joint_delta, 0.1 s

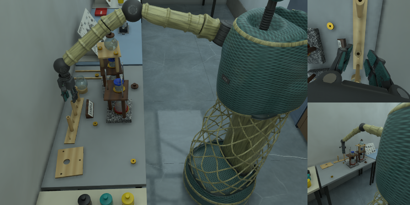R joints 108 28 21 58 -34 -56 -52, 939 -461 901, -1 1 -100, 80 -60 -1, 44. Torso joints 716. Base. Camera 993 786 1972, -32 -65 -69, -91 42 2

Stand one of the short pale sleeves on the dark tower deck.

R501500499503499504501500
